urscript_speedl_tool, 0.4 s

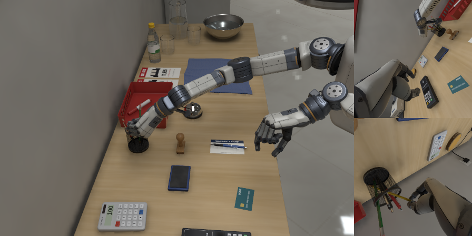R -206 744 893, -83 31 47, -26 53 -81, 0, tips 15 37 125, 16 55 126, 7 44 68, -9 40 60, -21 40 54. L 211 646 652, -33 88 -33, 94 26 -23, 19, tips 15 -23 125, 15 -70 126, 6 -44 74, -10 -40 66, -21 -39 60. Camera 888, -3 63 78, 100 5 0

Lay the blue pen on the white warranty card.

speedl(in_tool([-0.015, -0.027, -0.014, -0.08, -0.08, 0.15]), a=5) # right
rq_move(255) # right
set_thumb([0.000, 0.000, 0.000]) # right
set_index([0.000, 0.000, 0.000]) # right
set_middle([0.000, 0.000, -0.003]) # right
set_ring([-0.002, 0.001, -0.004]) # right
set_little([-0.001, 0.003, -0.001]) # right
speedl(in_tool([0.000, 0.000, 0.000, 0.00, 0.00, 0.00]), a=5) # left
rq_move(205) # left
set_thumb([0.000, 0.000, 0.000]) # left
set_index([0.000, 0.000, 0.000]) # left
set_middle([0.000, 0.000, 0.000]) # left
set_ring([0.000, 0.000, 0.000]) # left
set_little([0.000, 0.000, 0.000]) # left
